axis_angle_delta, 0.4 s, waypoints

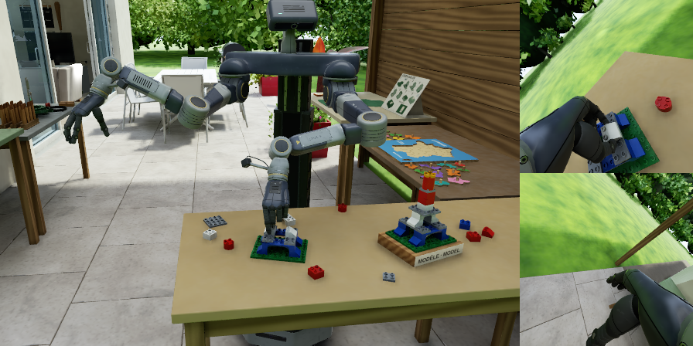R 562 -540 297, 0 0 -100, 91 -41 0, 96, tips 15 -12 123, 21 106 124, 4 106 125, -13 107 122, -28 104 102. L 595 79 75, 0 0 -100, -99 -14 0, 15, tips 14 -26 124, 15 -67 125, 6 -45 63, -10 -43 56, -22 -41 51. Base. Camera 1654 354 632, -91 -26 -33, -28 96 0

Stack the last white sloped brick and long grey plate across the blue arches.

right position: 0.0 0.0 0.0; thumb: 0.0 0.0 0.0
left position: 0.0 -0.1 0.1; rotation: 0.00 -0.04 1.00 0.5; gripper: 0.0; thumb: 0.1 -1.4 -0.4; index: 0.2 1.4 -0.4; middle: 0.0 0.0 0.0; ring: 0.0 -0.1 0.0; little: 0.0 0.0 0.0
base: 0.0 0.0 0.0
